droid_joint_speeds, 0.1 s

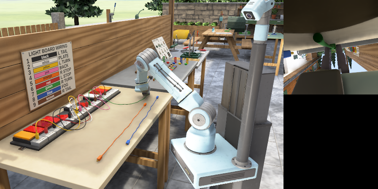R joints 44 49 -39 100 -63 18 -73, 170 -620 857, -41 -65 -64, 85 -52 -1, 12. Torso joints 427. Base. Camera 631 1047 1460, -23 -91 -33, -97 24 0

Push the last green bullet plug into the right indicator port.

[0.41, -0.32, 0.61, -0.17, 0.21, 0.61, -0.74, 1.00, 0.001, 0.000, 0.000, 0.00]
